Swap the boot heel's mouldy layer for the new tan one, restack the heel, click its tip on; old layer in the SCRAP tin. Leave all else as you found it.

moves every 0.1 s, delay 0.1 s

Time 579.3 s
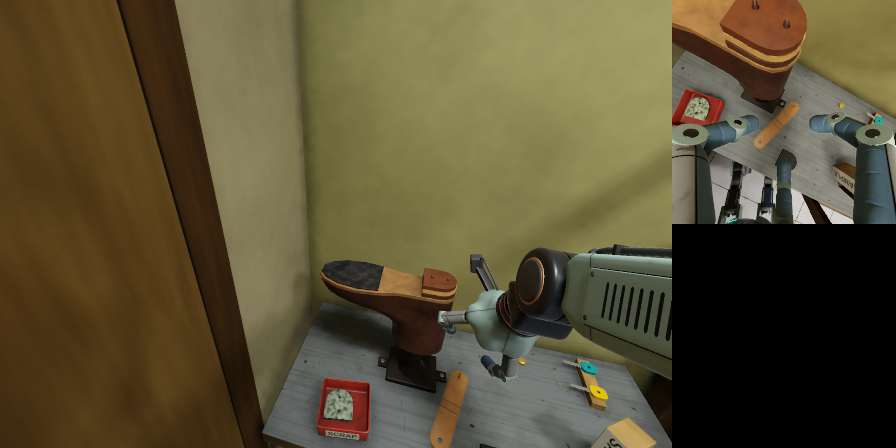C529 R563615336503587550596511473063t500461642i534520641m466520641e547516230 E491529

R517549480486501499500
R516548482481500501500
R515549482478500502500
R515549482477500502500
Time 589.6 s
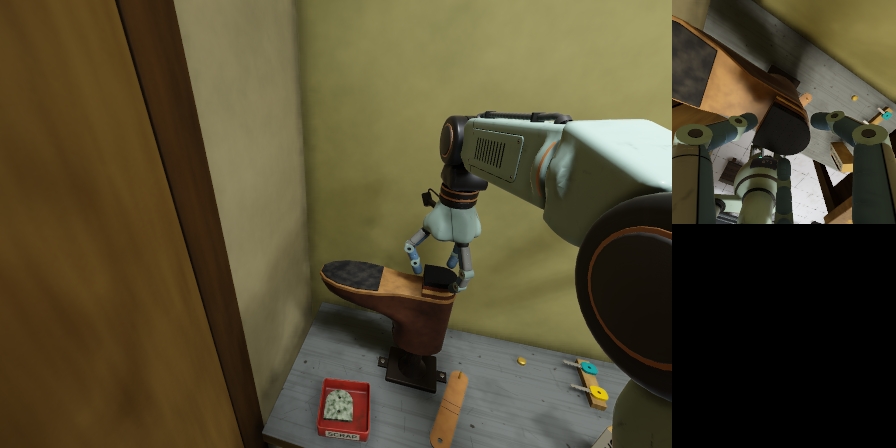C529 R550590364499600506596502472079t500453646i541524646m459524646e550527275 E491529

R500483484517500500500
R501484479522500500500
R501484473525500500500
R500484470525500500500m499500500
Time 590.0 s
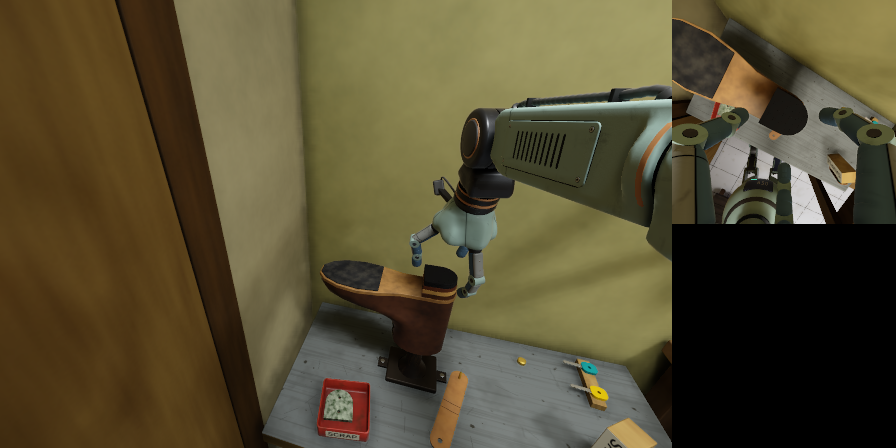C529 R551583355499592538596511475089t500447647i546526646m455526647e549518249 E491529

R500484468524501500500
R500485468521501500500
R500489474515500500500
R500493482510500500500
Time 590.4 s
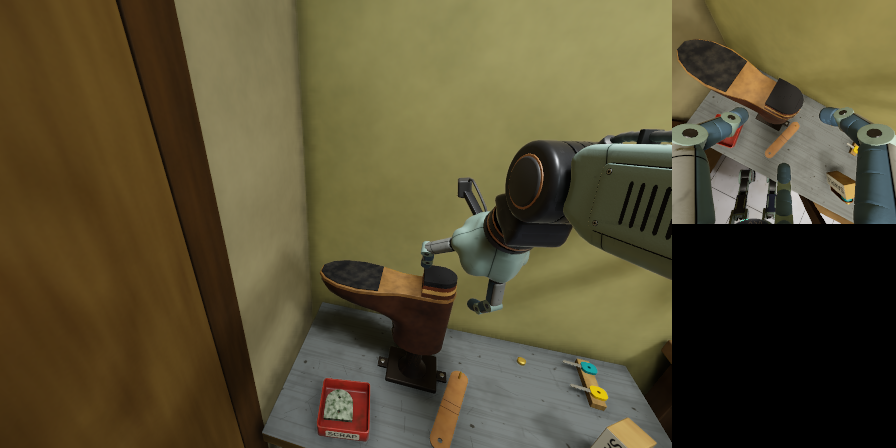C529 R551577345500579561596517478090t500447647i546526646m454526647e549517221 E491529

R501497492505500500500
hold
hold
hold
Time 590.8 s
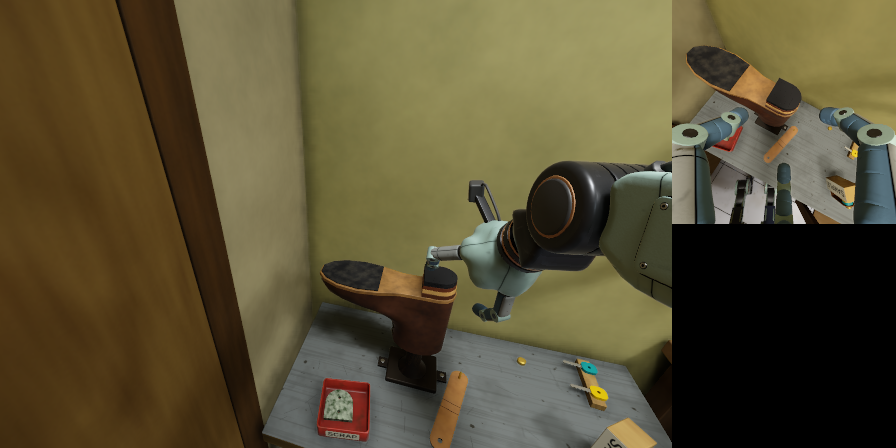C529 R551576343500576565596518479090t500447647i546526646m454526647e548517216 E491529

hold
hold
hold
hold
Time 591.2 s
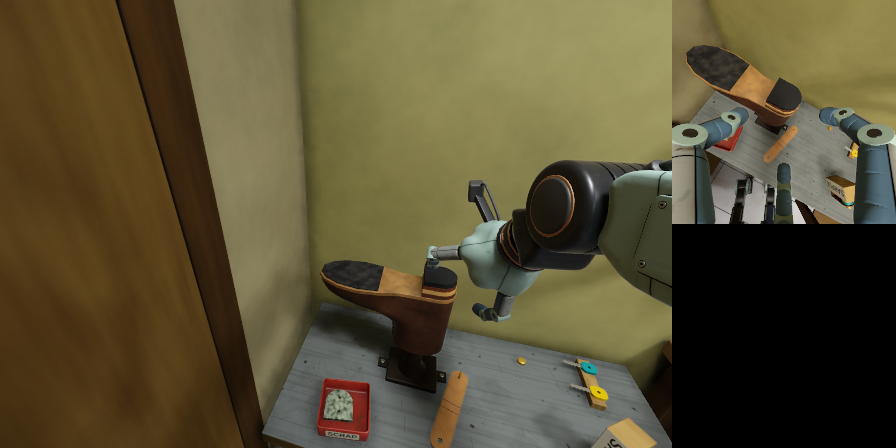C529 R551576343500576565596518479090t500447647i546526646m454526647e548517216 E491529

hold
hold
hold
hold
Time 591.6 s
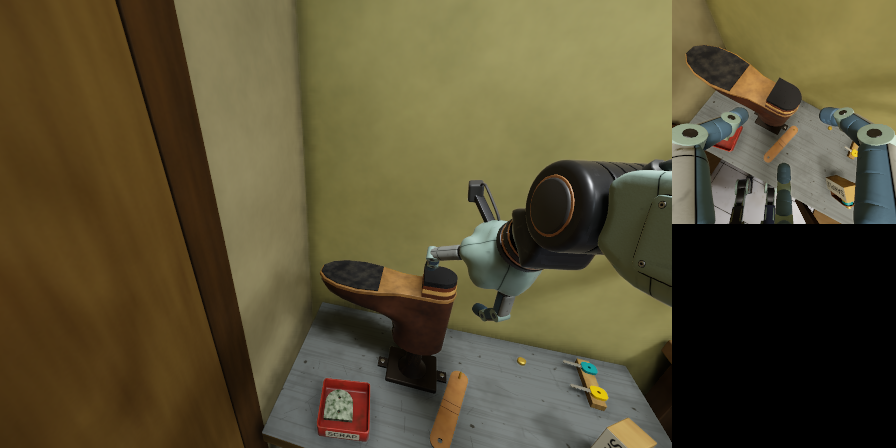C529 R551576343500576565596518479090t500447647i546526646m454526647e549517216 E491529

done
